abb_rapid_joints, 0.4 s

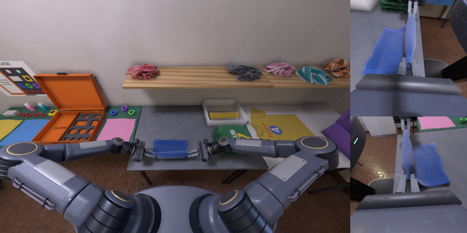R joints 55 60 42 119 -7 27 -108, 360 -90 74, -1 83 -56, 100 1 1, 10. L joints 61 57 42 117 -6 33 -113, 359 136 73, 1 -83 -56, -100 -1 0, 11. Torso joints 521. Base. Head 0 48. Camera 51 1 773, 67 0 -74, 0 -100 0
T_ROB_R: MoveAbsJ [54.9,59.8,42.2,119.4,-7.4,26.6,-108.4], vmax, fine, tool0;
T_ROB_R: g_MoveTo 9.5;
T_ROB_L: MoveAbsJ [61.0,56.9,42.1,117.4,-5.5,33.0,-113.3], vmax, fine, tool0;
T_ROB_L: g_MoveTo 11.4;
Set_torso [521.2];
Set_base [0.0,0.0,0.0];
Set_head [0.1,47.9];

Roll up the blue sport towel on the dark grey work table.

T_ROB_R: MoveAbsJ [63.3,61.6,55.1,116.0,1.7,40.4,-111.6], vmax, fine, tool0;
T_ROB_R: g_MoveTo 5.0;
T_ROB_L: MoveAbsJ [68.4,57.6,53.7,113.8,4.8,47.4,-116.4], vmax, fine, tool0;
T_ROB_L: g_MoveTo 6.0;
Set_base [0.2,-0.1,0.0];
Set_head [0.3,47.9];
